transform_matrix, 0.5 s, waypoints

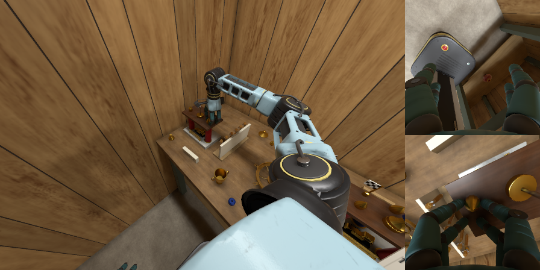R 490 -462 931, 0 1 -100, 92 -39 0, 25, tips 19 -20 131, 19 21 131, -19 14 131, -19 -15 131. L 239 171 709, 11 -37 -92, 67 -65 34, 112, tips 19 66 131, 19 -66 131, -19 -66 131, -19 66 131. Base. Head -42 45. Camera 112 -56 1375, 53 -47 -71, -67 -74 0
right matrix: 0.387 0.922 -0.002 0.490 0.922 -0.387 0.006 -0.462 0.004 -0.004 -1.000 0.931; gripper: 0.025; thumb: 0.019 -0.020 0.131; index: 0.019 0.021 0.131; middle: -0.019 0.014 0.131; ring: -0.019 -0.015 0.131
left matrix: 0.731 0.674 0.109 0.239 0.658 -0.654 -0.374 0.171 -0.181 0.345 -0.921 0.709; gripper: 0.112; thumb: 0.019 0.066 0.131; index: 0.019 -0.066 0.131; middle: -0.019 -0.066 0.131; ring: -0.019 0.066 0.131
base: 0.000 0.000 0.000
head: -0.731 0.784

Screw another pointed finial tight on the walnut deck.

right matrix: 0.949 0.316 0.001 0.480 0.316 -0.949 0.006 -0.451 0.003 -0.005 -1.000 0.931; gripper: 0.003; thumb: 0.019 -0.004 0.125; index: 0.019 -0.003 0.122; middle: -0.019 -0.008 0.120; ring: -0.019 0.006 0.121
left matrix: 0.731 0.674 0.109 0.240 0.658 -0.654 -0.374 0.171 -0.181 0.345 -0.921 0.709
